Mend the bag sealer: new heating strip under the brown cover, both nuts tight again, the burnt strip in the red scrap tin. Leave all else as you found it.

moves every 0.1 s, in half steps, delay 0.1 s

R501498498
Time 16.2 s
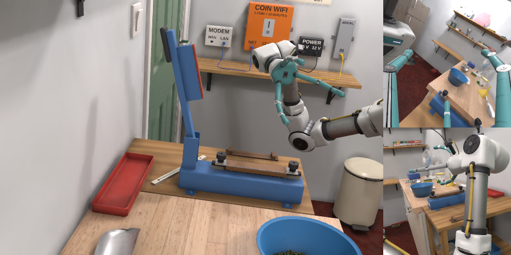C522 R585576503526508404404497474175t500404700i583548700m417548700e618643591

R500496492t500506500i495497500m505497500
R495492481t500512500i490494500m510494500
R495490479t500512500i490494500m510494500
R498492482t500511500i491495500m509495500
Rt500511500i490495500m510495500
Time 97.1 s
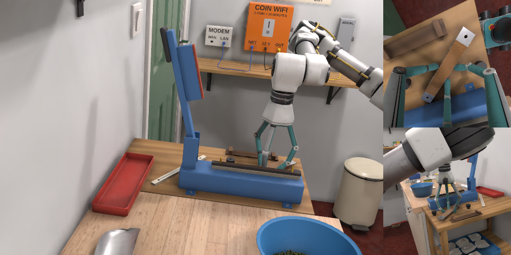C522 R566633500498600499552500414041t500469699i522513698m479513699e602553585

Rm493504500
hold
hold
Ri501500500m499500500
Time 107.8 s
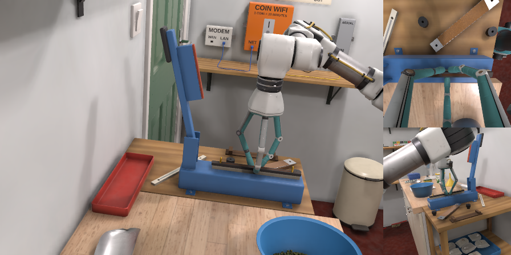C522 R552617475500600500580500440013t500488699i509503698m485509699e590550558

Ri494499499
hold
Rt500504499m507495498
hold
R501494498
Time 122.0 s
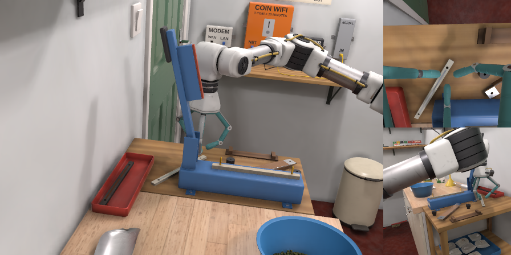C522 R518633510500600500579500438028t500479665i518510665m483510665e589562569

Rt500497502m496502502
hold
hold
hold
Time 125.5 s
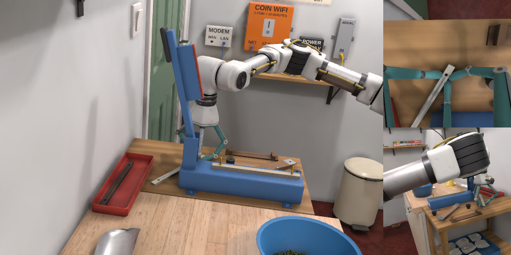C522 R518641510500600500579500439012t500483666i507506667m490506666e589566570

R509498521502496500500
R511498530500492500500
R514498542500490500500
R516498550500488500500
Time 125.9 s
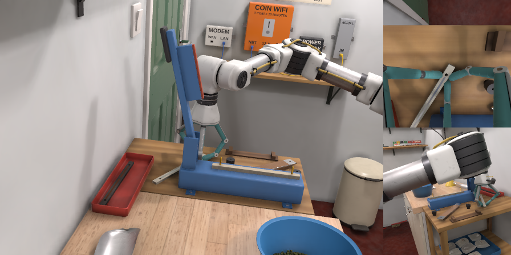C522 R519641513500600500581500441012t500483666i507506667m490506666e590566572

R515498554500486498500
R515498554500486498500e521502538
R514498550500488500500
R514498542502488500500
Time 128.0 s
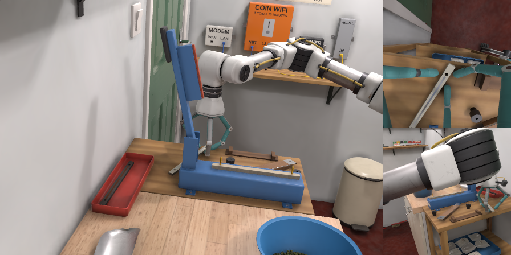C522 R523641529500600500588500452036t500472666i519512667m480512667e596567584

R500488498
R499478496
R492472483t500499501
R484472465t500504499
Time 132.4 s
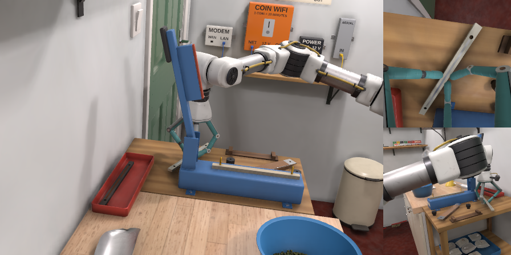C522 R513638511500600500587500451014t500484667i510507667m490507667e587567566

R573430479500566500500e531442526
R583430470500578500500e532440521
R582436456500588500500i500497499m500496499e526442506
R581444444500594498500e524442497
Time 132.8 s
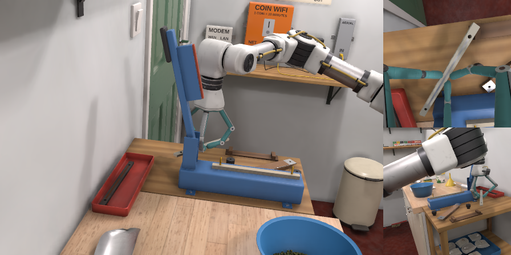C522 R522628508499600500568501427014t500484667i510507667m490507667e592558570

R583448432500598498500e520438481
R582454421500596498500e518440471
R580460412500586498500e516442461
R580468403500570498500e510450453
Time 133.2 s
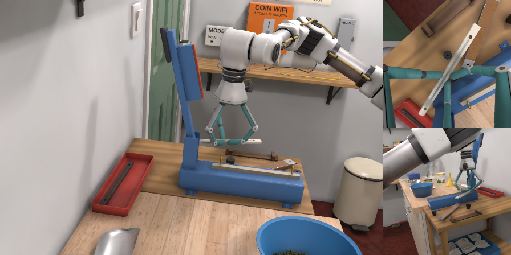C522 R535620499499600500522500402014t500484667i510507667m490507667e596547568

R575480398500546498500e504460448
R568490396e497472443
R554500403500510500500
R538506415
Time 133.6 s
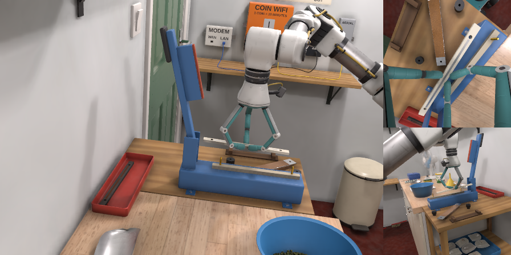C522 R547616483500600500491500400014t500484667i510507667m490507667e597539560

R522506444
hold
R504500489
hold
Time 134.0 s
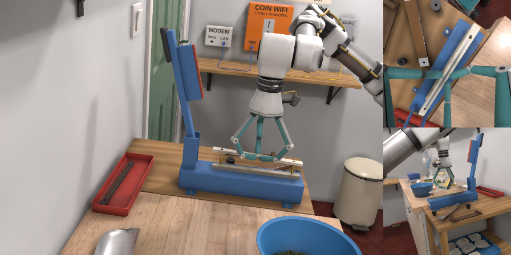C522 R552617472499600501490500401014t500484667i510507667m490507667e596538553

hold
R501502496499500494500
R501504496498502490500
R499510496t500505497i501496499
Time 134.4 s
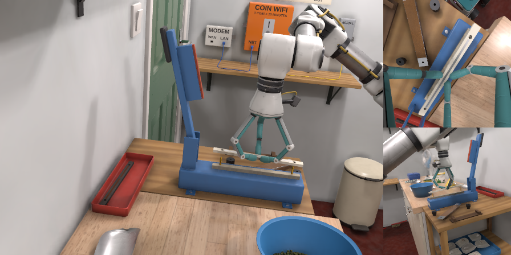C522 R552617472500600500490500401014t500484667i510507667m490507667e596539553

R500512498
R501512498
R501510498t500504499i497498498m503498498
R501510498
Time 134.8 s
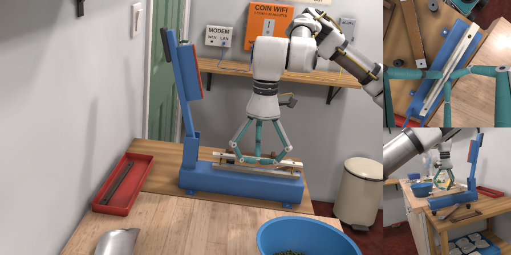C522 R552619472504600499489500401014t500484667i511506667m490507667e594541552

R501512498
R501516498
R501520498e495506497
R501522498
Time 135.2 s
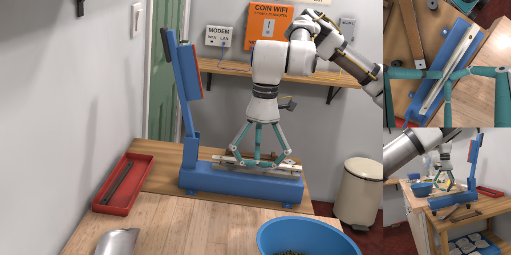C522 R552621472504600499489500401012t500484667i509507667m492507666e594542553

R501520498
R501514498
hold
hold
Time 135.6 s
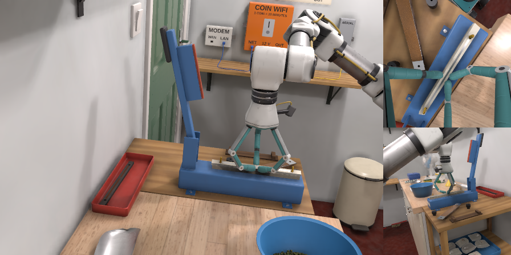C522 R552624472504600499489499401012t500484667i509507666m492507666e593542553

R501502498
hold
hold
Rt500502499i500499500m500499500
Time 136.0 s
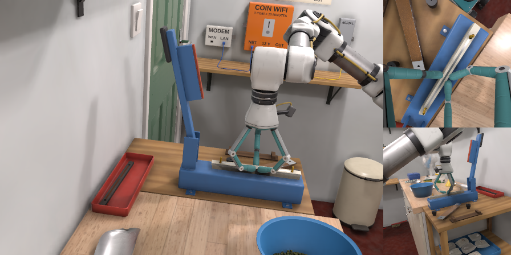C522 R552624472504600499489499401012t500484667i509507666m492507666e593542553

Rt500501500i500500501m501500500
Rt500499500i501500500m499500500
Rt500498500i502501500m498501500
Rt500498500i503501500m497501500
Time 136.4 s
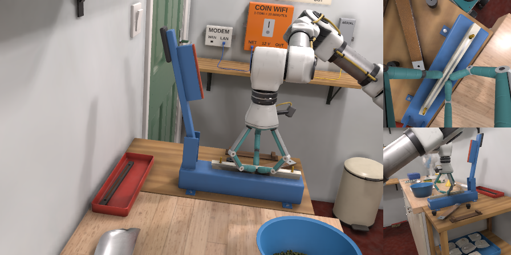C522 R552625472504600499489499401013t500483667i509507666m493507665e593542553

Rt500497500i503502500m497502500
Rt500493500i508504501m491504501
Rt500495500i508503501m491504501
Rt500498500m493502501
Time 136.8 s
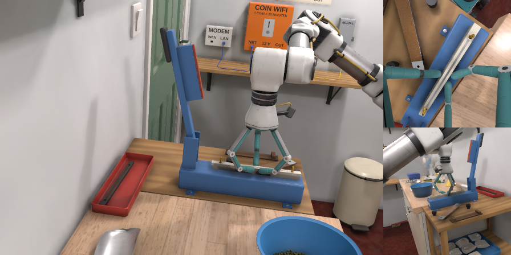C522 R552625472504600499489500401023t500478667i514510666m487510666e593542553

hold
Ri501500500
R501496498m499500501
R501486498
R501472498
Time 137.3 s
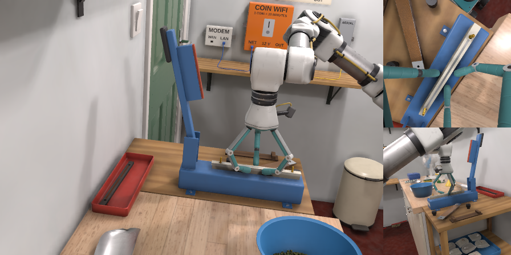C522 R552625472504600499489500401033t500476667i520511667m481512667e593542553

R509458512498494509500
R525448537493482524500
R539444561490472537500e567462614
R548442575490466547500
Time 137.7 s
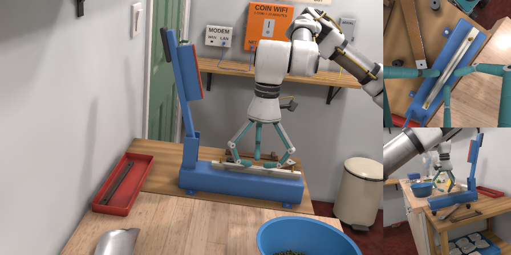C522 R553620474500600498492498400033t500476667i520511667m480512668e596540557

R551442578491464549500
R553444578493462551500
R544454564496468544500
R530472540
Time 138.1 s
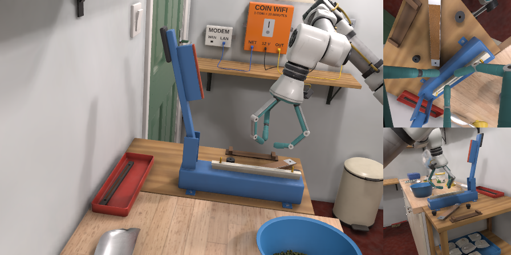C522 R558610486474596490513493401033t500476667i520511667m480512668e610535579

R514486515
hold
hold
R501498496500500500500
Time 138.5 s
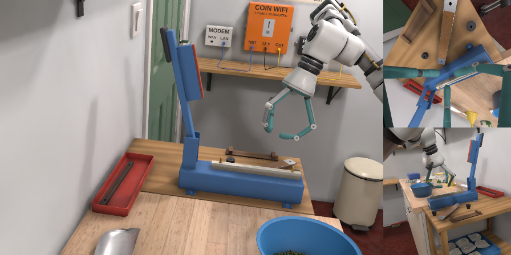C522 R561607491463592486522494403033t500476667i520511667m480512668e617535587

hold
Rt500500501i501501501
Rt500491510i508504510m493504510
Rt500469526i526515526m474515526
Rt500445529i548527530m452528530
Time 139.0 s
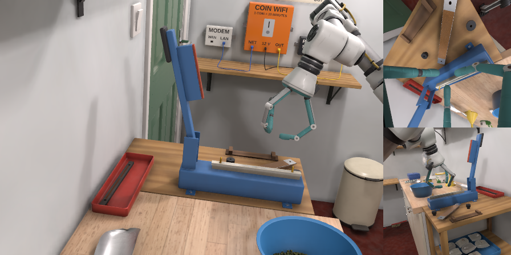C522 R561606491463592486522494403039t500474671i522513671m478513670e617535587

Rt500447518i551530518m448530518
Rt500469506i533519505m467519505
Rt500484500i514508500m486508500
hold
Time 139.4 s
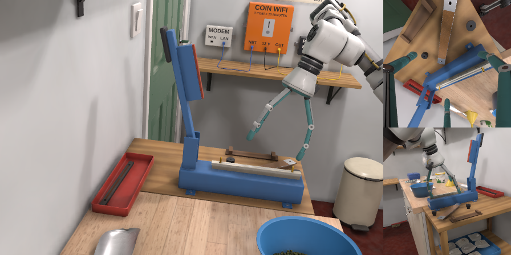C522 R561607491463592486522494403170t500411700i580546700m419547700e617535587

Rm499500500
R502498500502500500500t500503500i497499500m503498500
R505496503505494495500t500509500i492496500m508496500
R506494509509488488500t500511500i490495500m510495500e497500497
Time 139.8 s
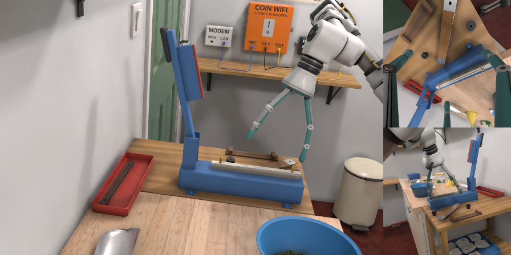C522 R561607491463592486522494403175t500405700i583548700m417548700e617535587

R507494513512484483500t500511499i491495499m509495499e492502494
R508494515515482478500t500511499i491495499m509495499e489500490
R508494515515480478500t500512500i491494500m509494500
R508494517513480478500t500513500i490494500m510494500
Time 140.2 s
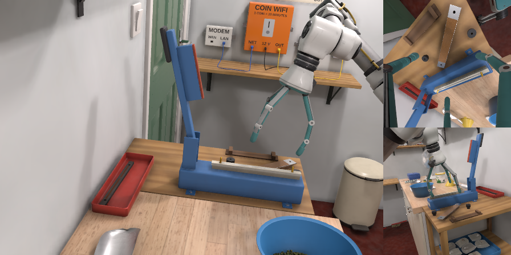C522 R562606493472595489529498404147t500421699i570541699m430541699e616535586

R508496517513480478500t500513500i489494500m510494500
R508498517513480476500t500512500i490494500m510494500
R506502515512480479500t500513500i489494500m510494500
R505508513510482479500t500513500i489494500m510494500
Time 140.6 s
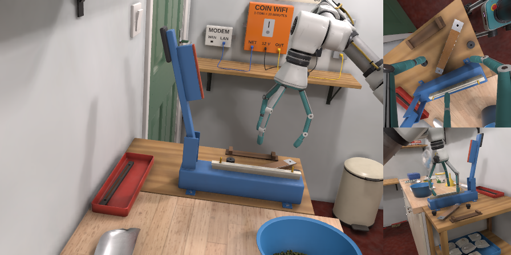C522 R564606497485599494539501408116t500438699i556533699m443533699e613536584

R505522513510484479500t500512500i490494500m510494500
R507536511508484482500t500512500i490494500m510494500
R506550507t500512500i490494500m510494500e479526499
R505558503504494493500t500510500i490494500m510494500e482526502
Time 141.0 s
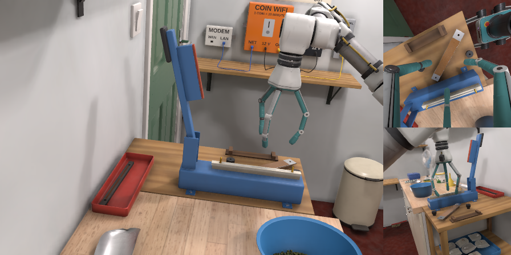C522 R566609500497600498548500413085t500454699i543525699m456525699e609539582

R502560501t500505500i491495500m510494500e485526506
R502562500t500503500i496497500m504498500e485528508
R501564498500500500500t500501500i500499500e486530509
R501560498t500508499i492495499m508496499e488528509
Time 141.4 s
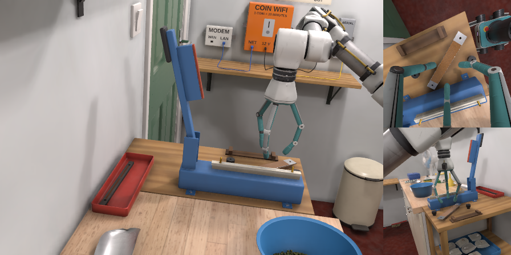C522 R566619500500600500551500414061t500464699i532519699m467519700e607543582

R501542498t500501500i498499500m502499500
R501522498t500504499i493497499m506496499
Rt500496501i503502501m498501501
Rm498501500
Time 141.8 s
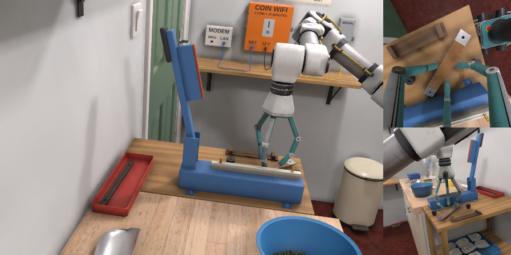C522 R566627501500600500551500414052t500468699i528516699m471517699e605546583

hold
Rt500499500
R501502498
R501508498
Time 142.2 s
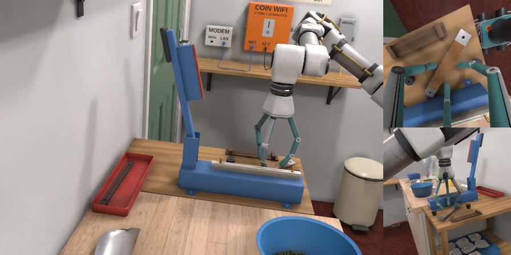C522 R566627501500600500551500414057t500465700i531518700m470518699e605546583

R501516498
R501522498
R501524498500498500500
R501522496
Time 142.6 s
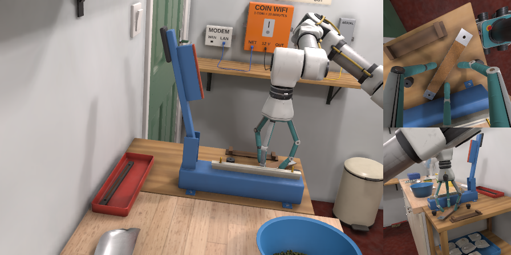C522 R566630501500600500551500414058t500465700i531518700m469518699e604547583

R501514498
R501508498
R501502498
hold
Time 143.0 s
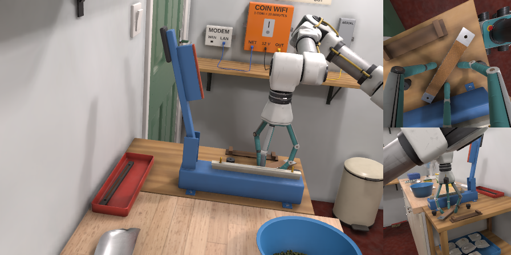C522 R566633500500600500552500414058t500465700i531518700m469518699e604549583

Rt500506500i494497500m504498501
Rt500511500i490494500m509495501
Rt500512500i489494500m510494500
Rt500501499i498499499m502499499
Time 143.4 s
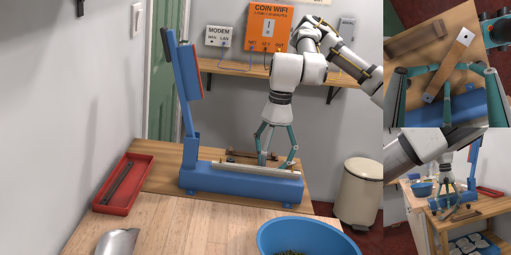C522 R566633500500600500551500414042t500473700i523514700m475514700e604549583

Rt500504498i495496498m504497498
Rt500509497i491493496m508494497
Rt500509498i492494497m509494497
R501498498t500510498i495494498m507494498
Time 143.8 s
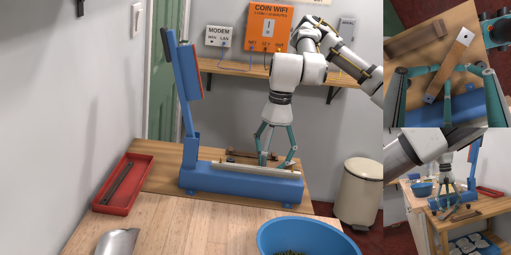C522 R566633500500600500551500414035t500474699i518513698m481513698e604549583

Rm503495499
Rt500508498i498493499m502494499
hold
hold
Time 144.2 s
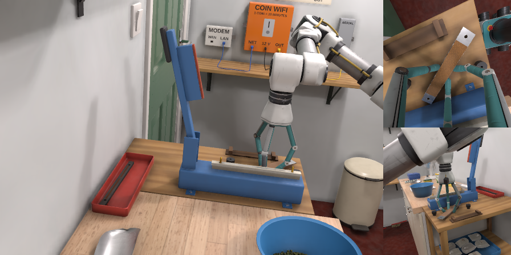C522 R566633500500600500551500414033t500474699i518512698m482513698e604549583

R501488498t500509498i498493499m501493499
R501474498
R501446498500506500500
R501420498500510500500i499492499m501493499e520466497
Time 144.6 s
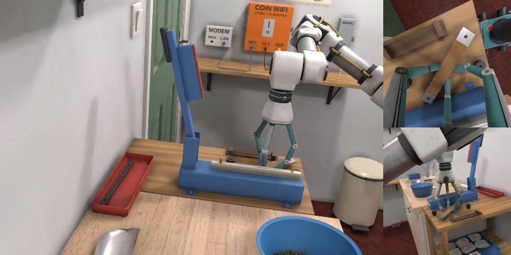C522 R566631500500600500551500414033t500474699i518512698m482512698e604548583

R501402494500516500500e522456491
R495396487500520500500e520450479
R483410463502532500500e504452456
R469430437502546500500i500493499m500493499e489456433
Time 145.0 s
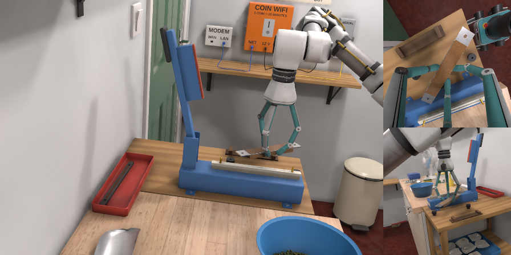C522 R566616500500600500543500410033t500473699i518511698m482512698e607542582

R457458413502556500500e473464410
R448478399500562500500e468470397
R445492394500566502500
R445500396500564502500
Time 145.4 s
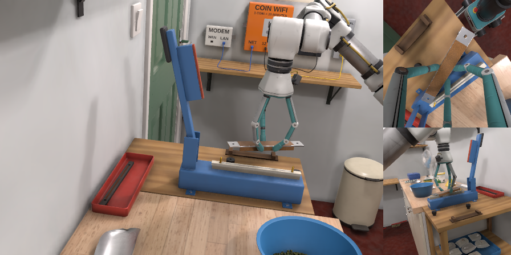C522 R557609484501600500509500400033t500473699i518511698m482512698e603534563

R459510411500548502500
R474516432500528502500
R489516460e488504466
R497508480498504500500
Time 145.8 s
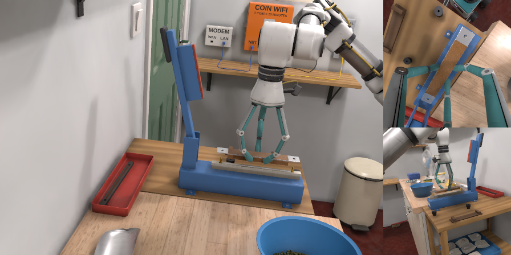C522 R552612472500600501488501401033t500473699i518511698m482512698e599534551

R502502491498502500500
R501498498
hold
hold
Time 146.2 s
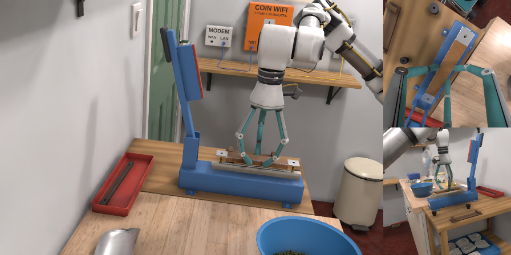C522 R552612472500600500487500401033t500473699i518511698m482512698e599533550

R501504498
R501508496
R501512496
R501512496
R503512497
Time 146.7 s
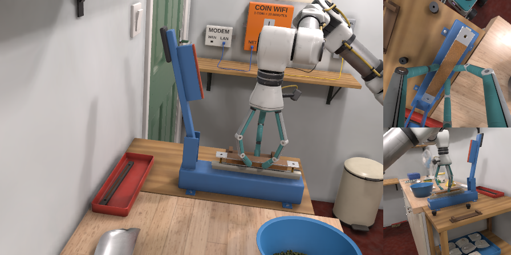C522 R551613472500600500487500401033t500473699i518511698m482512698e598534550

R501512498
R501512498
R501512498
R501512498
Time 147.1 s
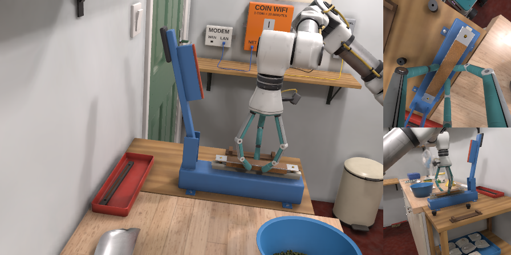C522 R551615471500600500487500401033t500473699i518511698m482512698e598535551

R501510498
R501506498
hold
hold
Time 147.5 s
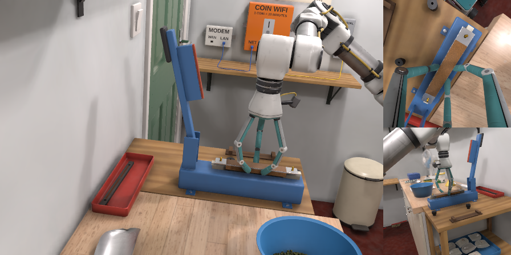C522 R551618472500600500487500401033t500473699i518511698m482512698e597536551

hold
Rt500505499i500497500m500497500
Rt500499500i500500501m500500501
Ri501500500m499500500
Rt500499500i502501500m498501500
Rt500499500i503501500m497501500
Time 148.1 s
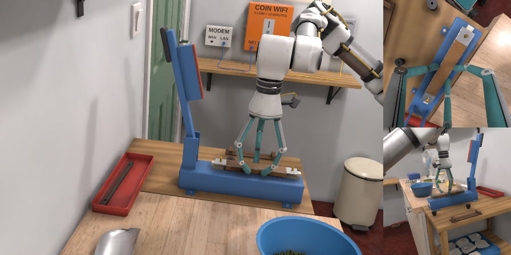C522 R551618471500600500487500401036t500471699i518512699m481512698e597536551

Rt500498500i503501500m497501500
Rt500495500i507503500m494503500
Rt500497500m494503500
Rt500499500i505502501m495502501
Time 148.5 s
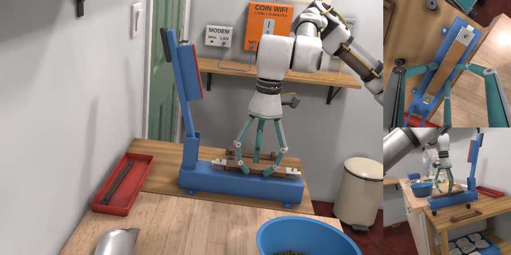C522 R551618471500600500487500401046t500467699i524514699m476515698e597536551

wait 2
R501496498i501500500m499500500
R501486498
R501472498
R501462498t500505500i495498500m504498500e509486496
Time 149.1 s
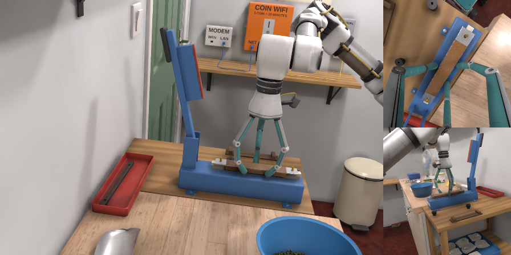C522 R551617471500600500487500401052t500467699i528516700m472516699e597536551

R501458498
R503466520500486502500t500505500i495498500m504498500
R507480556500460500500t500504500i496497500m504498500
R497498595500430500500t500504500i497498500m504498500e505534591
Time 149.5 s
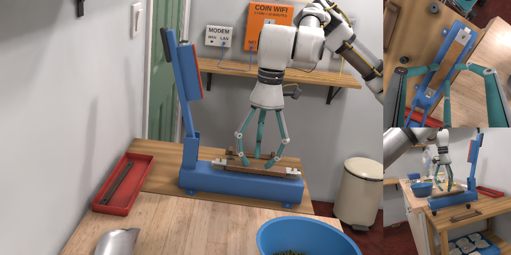C522 R552611472500600500489500401042t500472699i523514700m476514699e599533551

R481518620500406500500t500504499i494496498m505497499e500556607
R460534628500388500500t500501500i499500500m501499500e494576606
R443544628502378500500t500502499i496498499m503498499e487590593
R442554612502386501500t500500501i502501501m499500501e489586576
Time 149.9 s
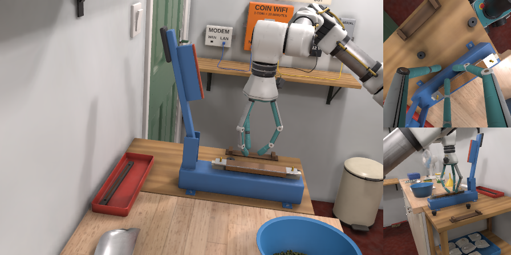C522 R549613489500600499533499406031t500477699i518511699m480511699e599540567

R452564587502408501500e488576554
R468558557502438501500t500499501
hold
R496516507
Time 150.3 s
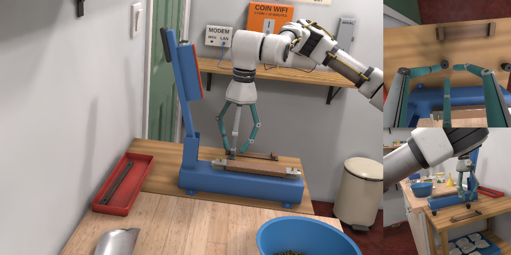C522 R540623506500600500579500439033t500477700i520511699m480512700e598554578

hold
hold
hold
R503504497
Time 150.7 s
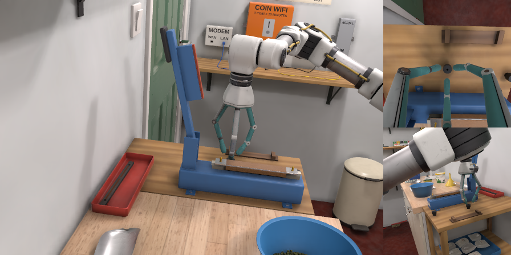C522 R540625507500600500581500442033t500477700i520511699m480512700e597554578

R503512497500500498500
R503522497
R501530498
R501528498
